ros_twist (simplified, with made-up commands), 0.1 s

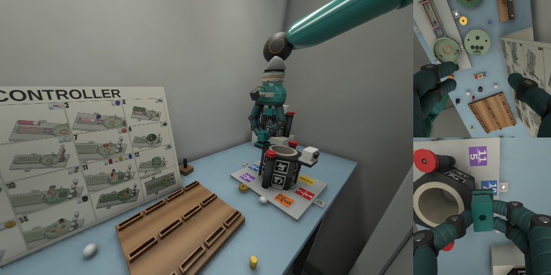R 336 -506 154, 0 1 -100, 99 -17 0, 16, tips 0 -17 144, 12 17 146, -12 17 146. L 478 165 291, 0 0 -100, 87 -50 0, 62, tips 0 40 145, 12 -39 146, -12 -39 146. Base. Head -46 20. Camera 173 -67 290, 65 -67 -34, -72 -70 0

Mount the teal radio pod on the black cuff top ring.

right_twist: {linear: {x: 0.001, y: -0.013, z: -0.019}, angular: {x: -0.01, y: -0.12, z: -0.09}}
right_gripper: {position: 0.001}
right_thumb: {thumb_x: 0.000, thumb_y: 0.000, thumb_z: 0.000}
right_index: {index_x: 0.000, index_y: 0.000, index_z: 0.000}
right_middle: {middle_x: 0.000, middle_y: 0.000, middle_z: 0.000}
left_twist: {linear: {x: 0.000, y: 0.000, z: 0.000}, angular: {x: 0.00, y: 0.00, z: 0.00}}
left_gripper: {position: 0.063}
left_thumb: {thumb_x: 0.000, thumb_y: 0.000, thumb_z: 0.000}
left_index: {index_x: 0.000, index_y: 0.000, index_z: 0.000}
left_middle: {middle_x: 0.000, middle_y: 0.000, middle_z: 0.000}
cmd_vel: {linear: {x: 0.000, y: 0.000}, angular: {z: 0.00}}
head: {pan: 0.00, tilt: 0.00}
